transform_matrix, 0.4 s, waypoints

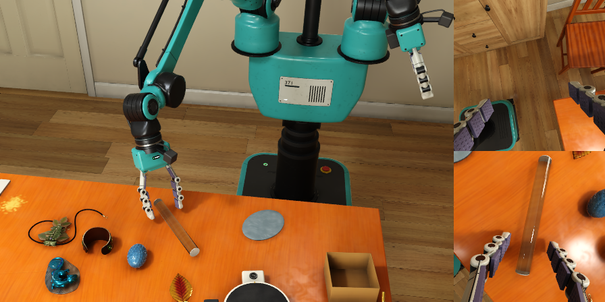R 748 -336 783, 27 22 -94, 63 -78 0, 63. L 569 251 1076, 0 42 -91, 100 0 0, 116. Camera 1697 -52 1659, -80 -11 -59, -14 99 0
right matrix: 0.732 0.626 0.269 0.748 0.587 -0.780 0.217 -0.336 0.346 0.000 -0.938 0.783; gripper: 0.063
left matrix: 0.000 1.000 -0.002 0.569 0.906 0.001 0.423 0.251 0.423 -0.001 -0.906 1.076; gripper: 0.116

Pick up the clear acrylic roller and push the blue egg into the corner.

right matrix: 0.732 0.626 0.269 0.750 0.587 -0.780 0.217 -0.334 0.346 0.000 -0.938 0.774; gripper: 0.023
left matrix: 0.000 1.000 -0.002 0.569 0.906 0.001 0.422 0.251 0.422 -0.002 -0.906 1.076
